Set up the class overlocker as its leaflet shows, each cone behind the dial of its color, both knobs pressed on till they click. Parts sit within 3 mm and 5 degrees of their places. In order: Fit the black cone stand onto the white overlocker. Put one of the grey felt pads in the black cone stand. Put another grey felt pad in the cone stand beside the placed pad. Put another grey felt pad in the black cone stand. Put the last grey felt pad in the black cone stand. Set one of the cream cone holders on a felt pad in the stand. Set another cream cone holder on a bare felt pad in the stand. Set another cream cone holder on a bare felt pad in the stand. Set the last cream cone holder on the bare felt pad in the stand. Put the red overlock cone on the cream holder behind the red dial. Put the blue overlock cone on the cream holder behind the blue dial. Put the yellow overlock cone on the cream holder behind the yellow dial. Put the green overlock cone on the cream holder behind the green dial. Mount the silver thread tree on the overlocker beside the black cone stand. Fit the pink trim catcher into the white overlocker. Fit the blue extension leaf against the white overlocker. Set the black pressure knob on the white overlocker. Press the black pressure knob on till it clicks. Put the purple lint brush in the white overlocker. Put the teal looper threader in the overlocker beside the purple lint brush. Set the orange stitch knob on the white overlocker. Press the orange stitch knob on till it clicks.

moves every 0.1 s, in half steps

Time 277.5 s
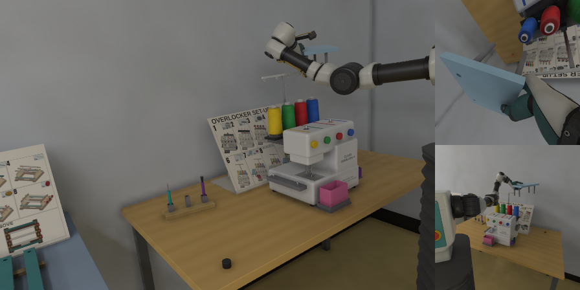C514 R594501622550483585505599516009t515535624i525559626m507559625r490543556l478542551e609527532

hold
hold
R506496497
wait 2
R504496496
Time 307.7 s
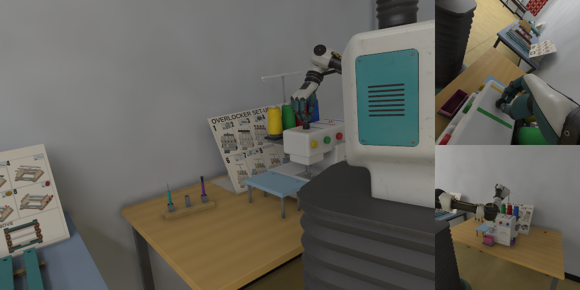C514 R578562554500600498417499445005t515536625i524559625m507554626r490541566l478539559e645538513

Rt500505500i500496501m500495500
Rt500505500i500495500
Rt500505500i499493500
Rt500504499i499496499m500498499
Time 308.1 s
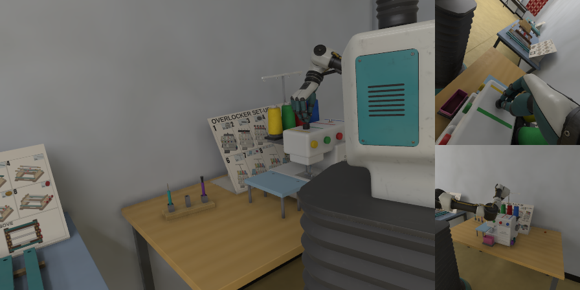C514 R578562554500600498417499445000t515541625i524554626m507551626r490541566l478539559e645538513

Rt501509497i499495498m499495497r500500498l500500498
Ri499495497m499496497r500500497l501500497
Rt500504499i500500499m500498499
Rr500500498l500501498
R500498497i500501500l500501500
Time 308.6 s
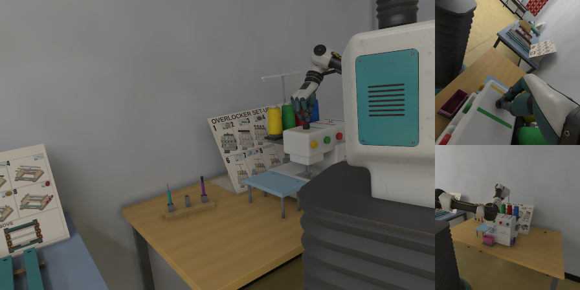C514 R578562554500600498417499445000t515541625i523549625m507551625r490541563l479539557e645538513

R500502497r499500500
R500506497501500501500t501504499m499499499r500500501l500500501
R500508497
R500508497r500500501l500499501
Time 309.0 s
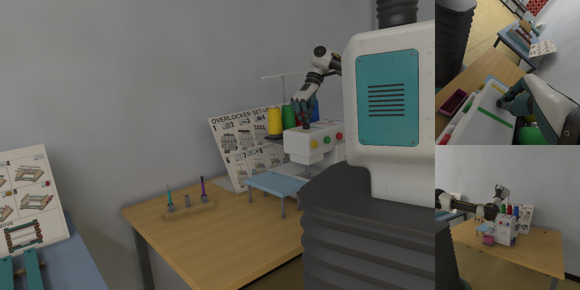C514 R578564554499600499417498445000t515541625i523549625m506551625r490541563l478540557e646537512

R500508497t501507498i500500499m500495499
R500512497m500497499r500500499l501500499
R500516497t501510497i500499499m500494499
R499518499i500500499r500501498l501501498
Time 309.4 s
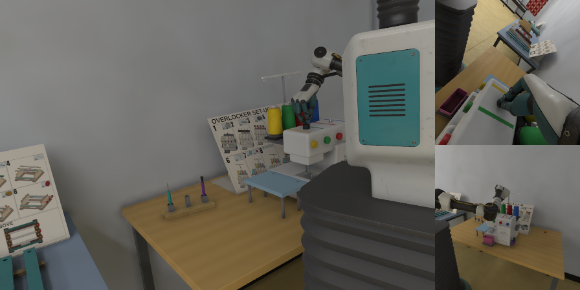C514 R578564554499600499417499445000t514540625i523548625m506548624r490541563l479539557e646537512

R499522499i500500499
R500526500i500501499r500501498
R499498501500500500500t501513496i500500499l500500499
R500498500499500499500t502514495i500500499m499496499r500500498l500500498
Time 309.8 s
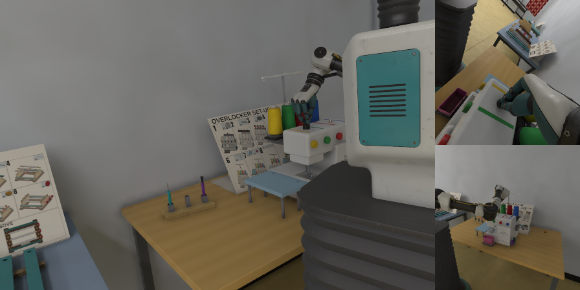C514 R578564553498600500417499445000t514540625i523547625m506547625r490541561l479540555e646537512

Rt502515495i500499499m499495498r500500498
Rt501504499i501503501m500502500r500500501l500500501
Rt501511497i500500499m500496498r500500501l500500501
Rt501505499i501502500m501502500
Ri500501500r500500502l500500501
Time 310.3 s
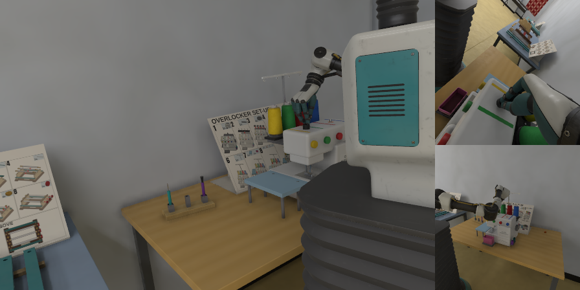C514 R578564554499600500417499445000t515541625i523548625m506548625r490541561l478540555e646537512

R498496496i500502500m500502500
R498490496r500499502l501499502
R498486496t501507498i500501500m500499500r500499502
R500484497t501508497i500500499m500498499r500500501
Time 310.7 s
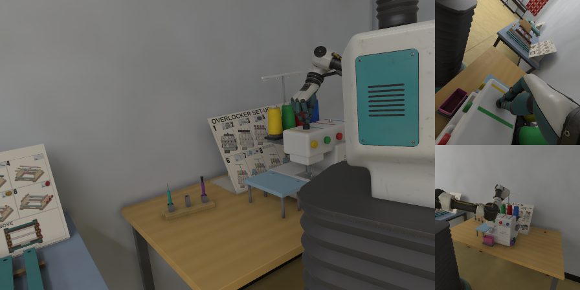C514 R578563554499600499417499445000t515541625i523549625m506550625r490540563l479539557e646537512

R500488497t501508497
hold
Rt501509497i500499499m500497499r500500499l500501499
Rt501510497r499500498
Ri500499499r499500497l500501498
Rt501507498i500501500m499499499l500500498
Rt501503499i500502500m499500500r500500499l500500499
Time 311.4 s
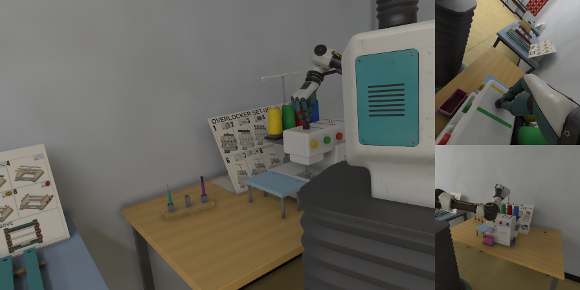C514 R578562554499600499417498445000t515541625i523548625m507550625r490541561l479540555e646537513

Rr500500502l500499502
Rt500504499i501502500r500500503
R500494497i501502500
R500480497i501502500
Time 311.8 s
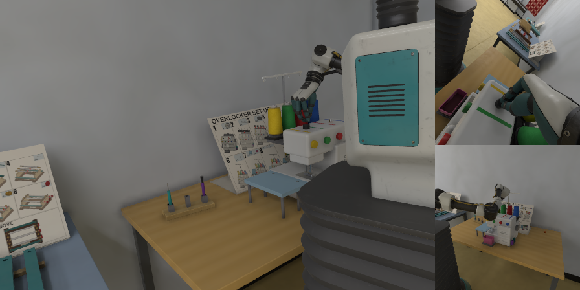C514 R578562554499600499417498445000t514541625i523549625m506550625r490541563l478539557e646537513

R500466497l501500501
R500460497t500504498r500500501
R500466497
R500478497
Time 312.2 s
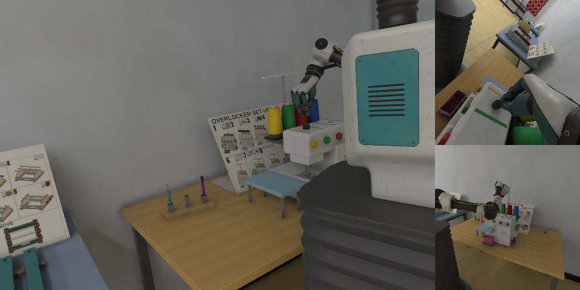C514 R578556554499600499417498445000t514541625i523549625m506550625r490541564l479539558e644536514

Rm500499499
Rt501505499
Ri500502500m500499499r500500499l500500499
hold
Ri501504501
Rt500501500i502508502m500497498r500500499
Rt500485502i502523504m499490488
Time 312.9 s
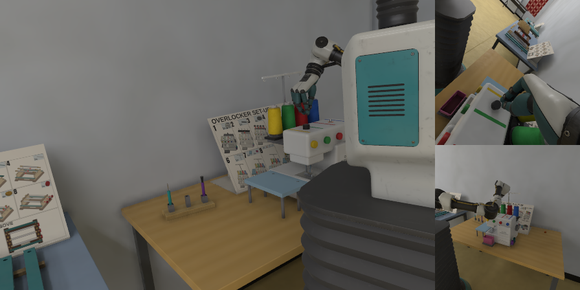C514 R578555554499600499417498445000t514541625i524550626m506550625r490541563l479539557e644536514

Rt499473503i498541503m499487469r500500501
Rt499455499i493547499m499492458r500500502l500500501
Rt500459497i492538496m501503463l500500502
Rt502471495i494521495m501505481r500500502
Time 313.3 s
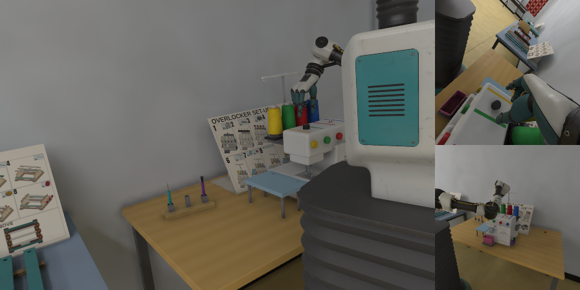C514 R578555554499600499417498445051t514502626i519596627m505539583r490540565l478539558e644536514

Rt501486497i496510497m501503494
Ri498505498m501501498
hold
Rm500501498
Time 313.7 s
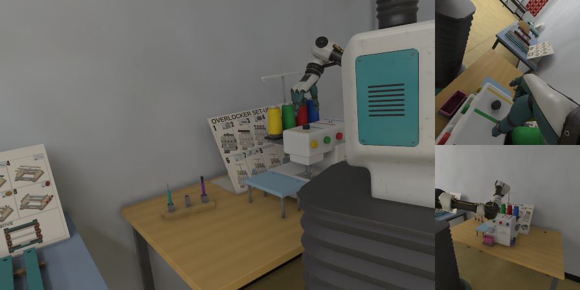C514 R578555554499600499417498445072t515488623i515605624m506543575r490540566l478539559e644536514

R496496496500502500500t500510502i500485502
R486496495499508501500t500512502i500482502
R466496490494518503500t500514501
R439496486492526506500t500511500i500489500
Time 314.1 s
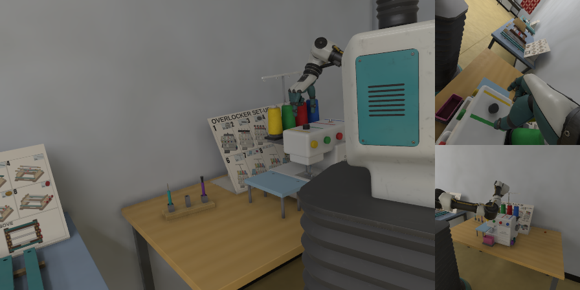C514 R574555553497600497413496452050t515501625i515588626m506543574r490540566l478539559e644537514

R415498482487532507500t500509500i500489500
R402502481486534509500t500510500i500489500
R401508483485536510500t500511500i500489500
R402512484483536512500t500509500i500488500
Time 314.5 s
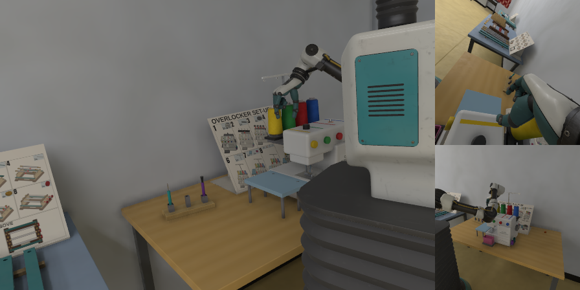C514 R555556550490599489404487474031t515513625i515575626m506543574r490540566l478539559e634547515

R405516487482536513500t500509500i500494500
R409518488482534513500t500509500i500494500
R412520491482534513500t500510500
R416524492483534512500t500502499i500493499
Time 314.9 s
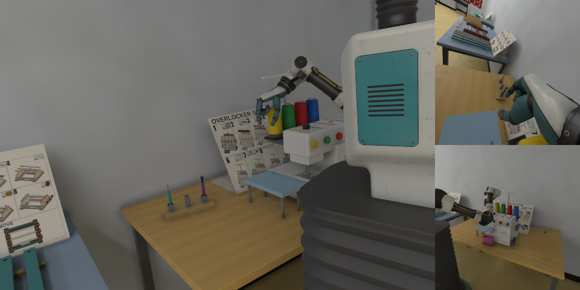C514 R537561548478595480403477499017t515523625i515568626m506543574r490540566l478539559e622558512

R419528495482534513500t500503500i500499500
R425530495483532515500t500502500
R431532497482534513500
R432534499482534513500
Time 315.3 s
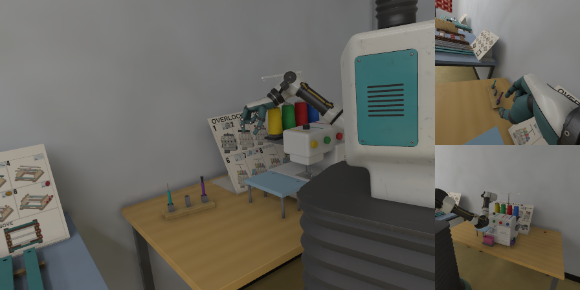C514 R521567547465590474408470524015t515525625i516567626m506543574r490540566l478539559e612569507

R436536500482534513500
R438538502482532513500
R442540503482532513500
R445542503481532515500
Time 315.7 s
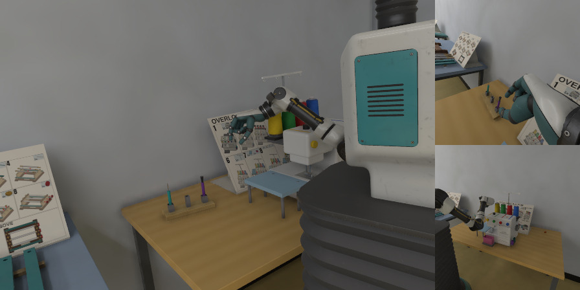C514 R509575548451583472418467547015t515526625i516567626m506543574r490540566l478539559e602577499

R449546504479534513500
R453544505480534512500
R455546507480534512500
R458548507479532513500
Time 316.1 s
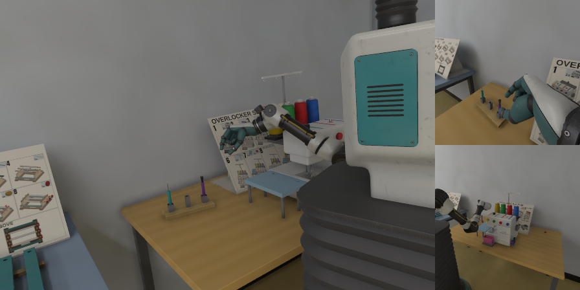C514 R499584550438574474434469569015t515526625i516567626m506543574r490540566l478539559e595584490

R461550509479532513500
R463550509479532513500
R466552509480532512500
R468554511479532513500
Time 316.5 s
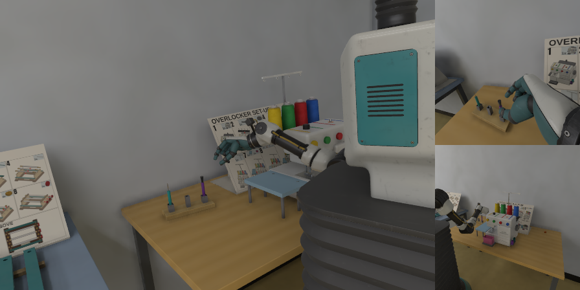C514 R491595553427564478453476585015t515526625i516567626m506543574r490540566l478539559e588587482

R472552512479532513500
R475552512478532512500
R478550512478532512500
R478550512478532512500
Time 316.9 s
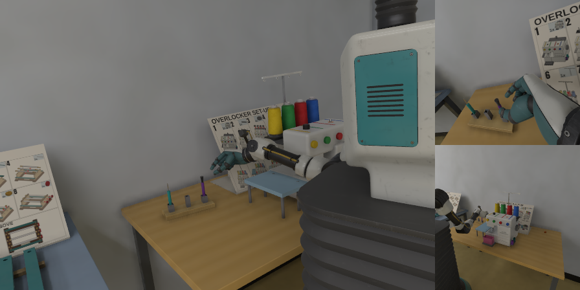C514 R486605556417555485474487596015t515526625i516567626m506543574r490540566l478539559e582588476

R480546509478528512500
R485538505479524510500
R489524503485520507500
R493512499490514504500
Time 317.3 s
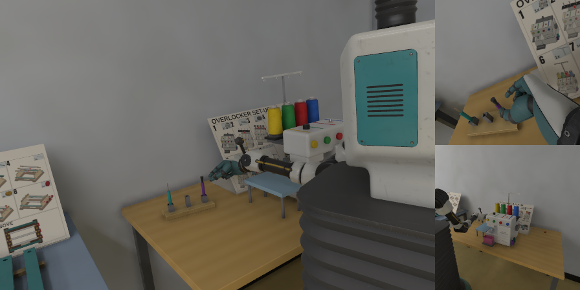C514 R483612558412547492490498599015t515526625i516567626m506543574r490540566l478539559e577588473

R496504499494506503500
hold
hold
hold
R501496496499504499500
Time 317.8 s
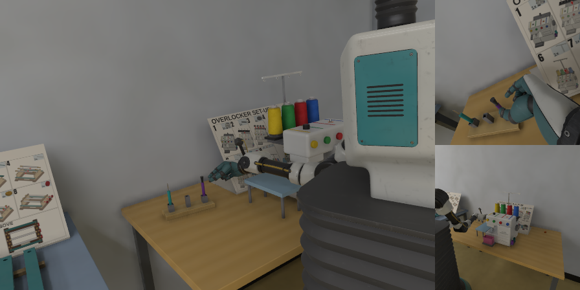C514 R483613558412546492491500600015t515526625i516567626m506543574r490540566l478539559e576588473

R501496493499510499500
R501496487499514499500
R500496486500518500500
R501496487500520500500
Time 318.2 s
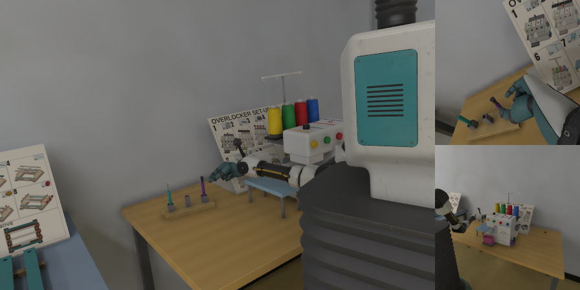C514 R483613557412547499500501600015t515526625i516567626m506543574r490540566l478539559e575589469

R501496487500522500500
R501498487500522500500
R500496489500520500500
R500496492500518500500
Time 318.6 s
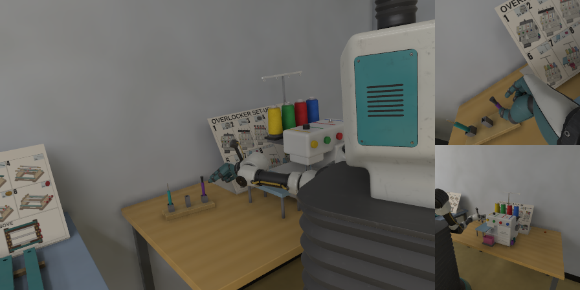C514 R483613555413547512514501599015t515526625i516567626m506543574r490540566l478539559e573589464

R498496493501516501500
R498496496503510500500
R500496497503506500500
hold
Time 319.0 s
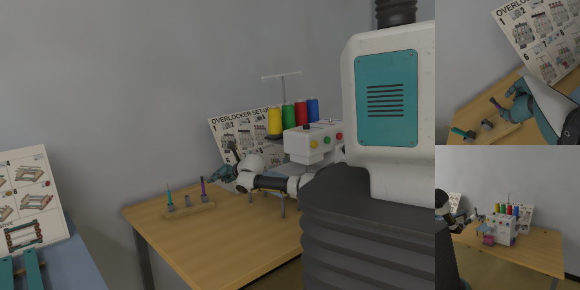C514 R483613555414547519522500598015t515526625i516567626m506543574r490540566l478539559e572589462

hold
R500496497
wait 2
R487510499
R473524502t500502499i500498499
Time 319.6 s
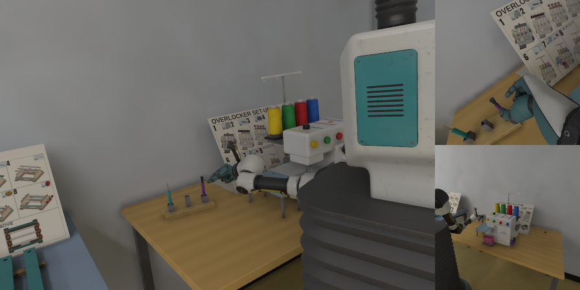C514 R482613555414547519522500598015t515526625i516567626m506543574r490540566l478539559e572589463

R463536504499502501500t500506499i500493499m500500499r500500499l501500499
R462536505t500501500i500499500m501500500r500500501l501500500
R470530502500500500500t500504499i500496499m500500499r500500499
R482518502t500499500i500502500m500500501r500500501l500500501
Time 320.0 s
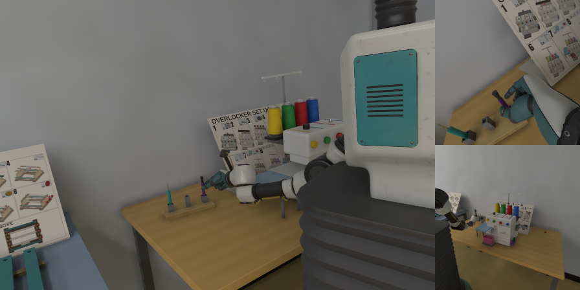C514 R475621556414547520523500597010t515529624i516564625m507543574r490540566l479539559e568584470

R493506499i499501500
hold
hold
Rt500502500i500497500
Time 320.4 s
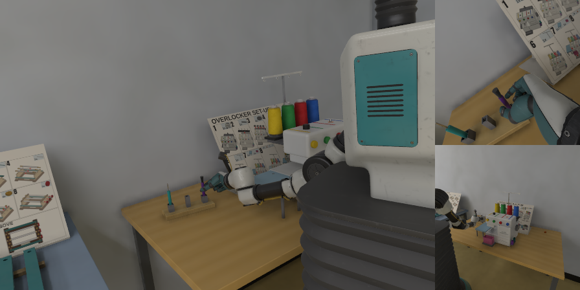C514 R474622556414547520523500597010t515529624i515565625m506543574r490540566l479539560e567584471

R500496497t500504500i501496500
Ri501495500
Rt500503500i501495500
Rt500503500i500496500
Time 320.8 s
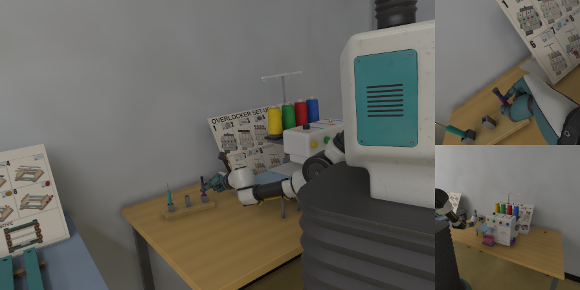C514 R474622556414547520523500597004t515533624i516559625m506543574r490540566l479539560e567583472

Ri500496500
Rt500503500i500495500
Rt500502500i500497499m500500499r500500499
Rt500504499i501495498m500500497r500500497l500500498
Rt500505498l501500497
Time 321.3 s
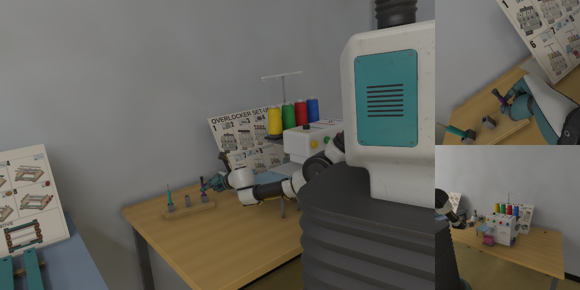C514 R474622556414547520523500597002t515533625i516557625m506543574r490540565l479539559e567583472

Rt500508498i501494498m500500497r500500497
Rm500500497r500500497l501501497
Rm500500497r500500497
Rt501506499m500500497r500500497l500500498
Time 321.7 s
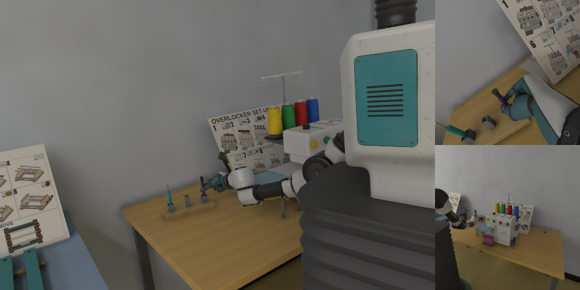C514 R474622556414547520523500597001t515534624i516557625m506544570r490540562l479540556e567583472

Rm500500497r500501498l500501498
hold
R501494499
R501488499
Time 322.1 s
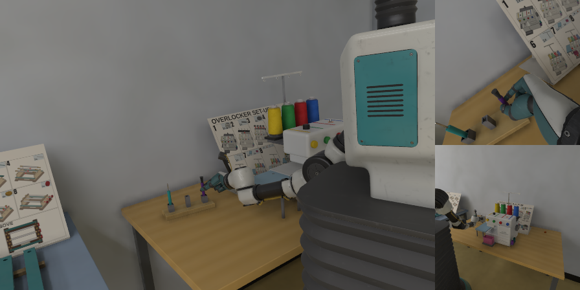C514 R474622556414547520522500597001t515534625i516557625m506544567r490541560l479541554e567583472

R500478497
R500466497
R500454497
R500442497
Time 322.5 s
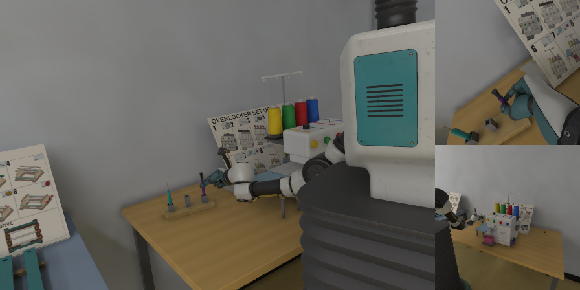C514 R474617557414547520522500597001t515534625i516557625m506544567r490541560l479541554e566584469

R506430497501500501500
R520414497503500503500
R540404496504498504500
R559400496507494504500
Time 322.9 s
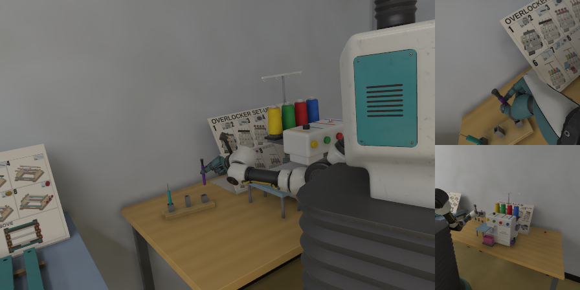C514 R478602557413545520522499598001t515534625i516557625m506544567r490541560l479541554e567587464

R573406493507490504500
R579406490507486504500
R579406484507482504500
R574404480507480501500
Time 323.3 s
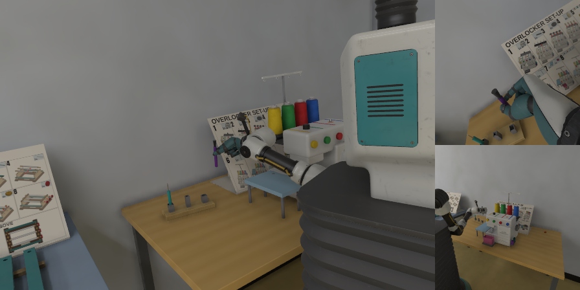C514 R492584555410542514514496599001t515534625i516557625m506544567r490541560l479541554e578592463

R570404476507480501500
R567402473507480501500
R564400470506478500500t500507498i501494499r500501499
R559398467506476500500
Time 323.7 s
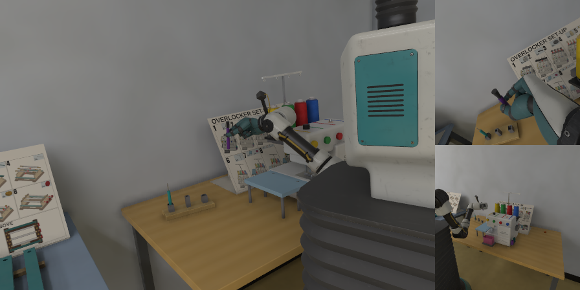C514 R506566550409541504500491600001t515534625i516557625m506544567r490541560l479541554e591593470

R554396466506474500500
R549402466504472498500
R539414471503472497500
R524442478501478499500
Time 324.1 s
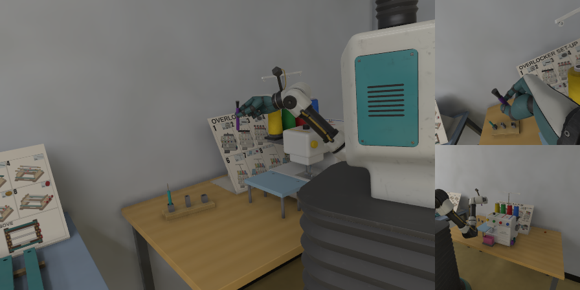C514 R515548543410542489482488598001t515534625i516557626m506544567r490542559l479541554e608587486

R510470487500486500500
R501488493500492500500
hold
hold
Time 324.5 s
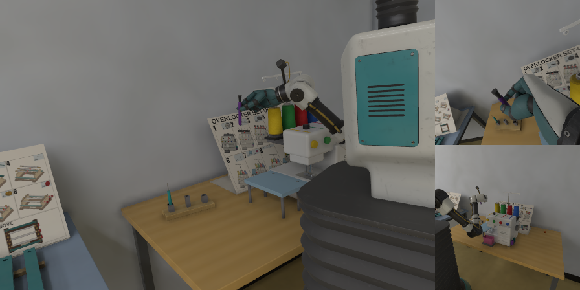C514 R517544541411543483476488596001t515534625i516557626m506544567r490542559l479541554e614583491

hold
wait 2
R500496500
hold
R499496499
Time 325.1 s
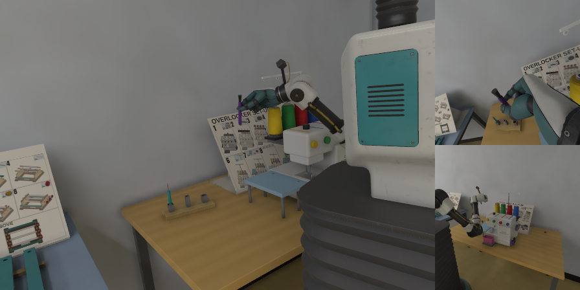C514 R517544542411543483476488596001t515534625i516557626m506544567r490542559l479541554e614583492

hold
hold
hold
B499497494
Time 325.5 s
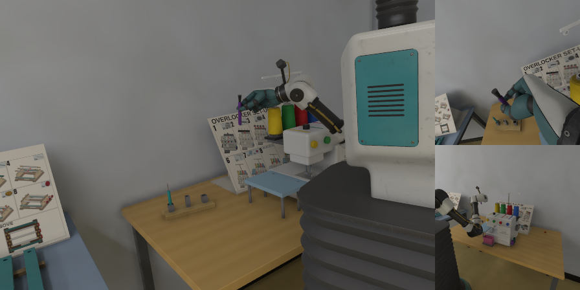C514 R517544542411543483476488596001t515534625i516557626m506544567r490542559l479541554e614583492

B496491483
B492482467
B488475453
B485468441
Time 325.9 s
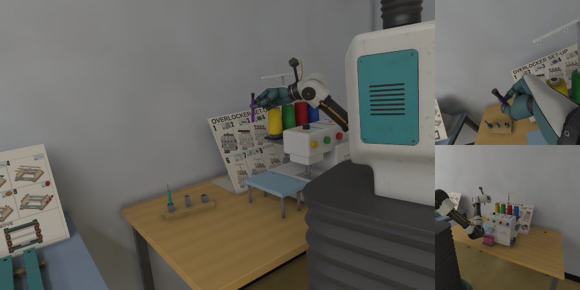C514 R534544549410543490484488598001t515534625i516557626m506544567r490542559l479541554e629582492

B482464432
B480461426
B479460423
B480461424
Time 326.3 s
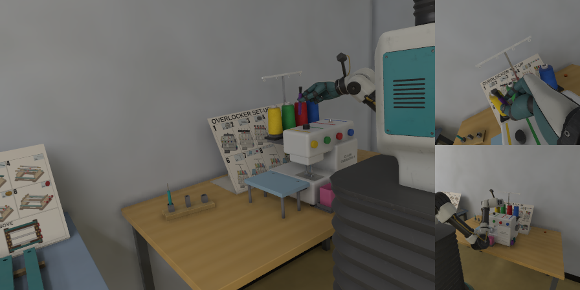C514 R582544562410543509504489599001t515534625i516557626m506544567r490542559l479541554e662583486

B481463427
B483466435
B486471445
B489477457
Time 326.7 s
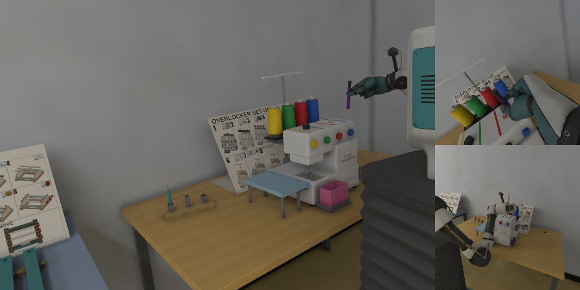C514 R628544564413542526523488597001t515534625i516557626m506544567r490542559l479541554e690583475

B493485471
B497492485
hold
Rt502507498
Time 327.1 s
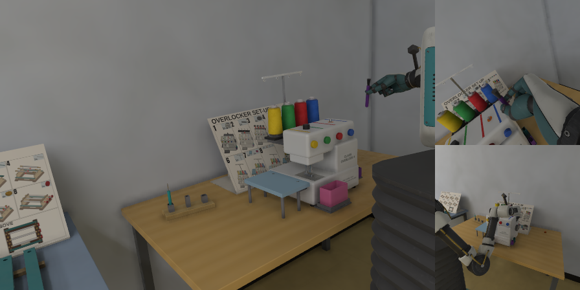C514 R640544563415542531529488595001t515534625i516557626m506544567r490542559l479541554e697583471

hold
hold
hold
hold
